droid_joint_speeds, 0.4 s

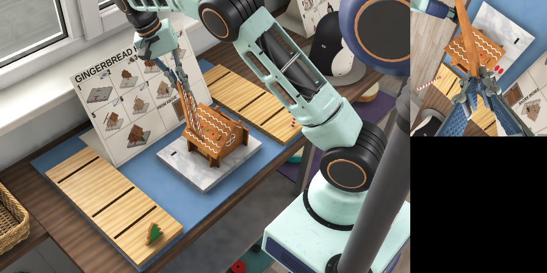R joints -16 45 -22 71 1 86 39, 539 -27 269, -34 -23 -91, 60 70 -40, 6. Torso joints 427. Base. Camera -178 627 1052, 49 -51 -71, -72 -70 0

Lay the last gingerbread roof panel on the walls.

[0.08, 0.43, -0.04, -0.28, -0.63, 0.16, -0.75, 1.00, 0.000, 0.000, 0.000, 0.000]
